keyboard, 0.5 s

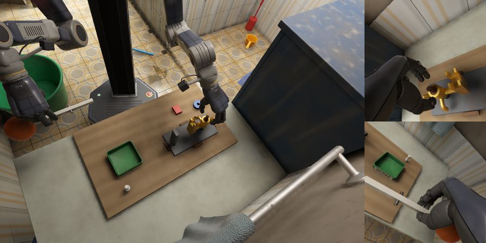R -313 580 286, 0 100 0, 53 0 -85, 7, tips 16 33 125, 25 54 126, 7 55 126, -10 43 56, -22 42 51. L 195 636 360, 0 100 0, -71 0 70, 41, tips 15 -18 124, 24 -74 125, 6 -75 125, -10 -40 66, -22 -39 60. Base. Camera 783, 13 88 45, 99 -15 0

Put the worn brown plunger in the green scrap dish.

R> x7 L> f9 x15 thumb 0 -6 0 index 0 6 0 middle 0 6 0
